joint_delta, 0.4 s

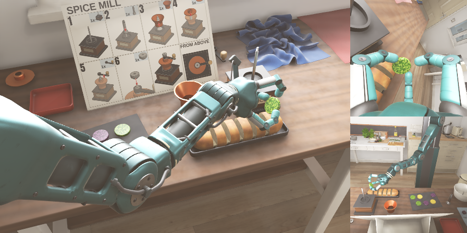R joints 48 26 63 14 -31 71, 460 -523 113, 10 -92 -38, -89 -25 37, 42, tips 0 -33 138, 20 11 134, -27 16 138. Torso joints 707. Base. Camera -111 -169 681, 71 -12 -70, -19 -98 -3

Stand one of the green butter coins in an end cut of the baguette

R500499492505508495485t500506497i500500500m505494497 B500500500
